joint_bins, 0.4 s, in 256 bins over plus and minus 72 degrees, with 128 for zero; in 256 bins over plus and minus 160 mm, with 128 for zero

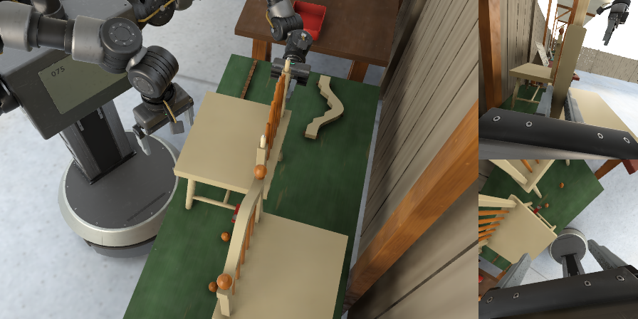R joints 155 -11 -134 90 -25 63 -157, 456 30 534, 0 0 -100, 0 -100 0, 110. L joints 25 92 -61 108 26 44 -102, 463 407 368, 53 -85 0, -85 -53 0, 21. Torso joints 556. Base. Camera 981 -229 1375, -38 34 -86, 66 75 1

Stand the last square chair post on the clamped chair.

128 128 128 128 128 128 128 255 128 128 128 128 128 128 128 94 128 128 128 128
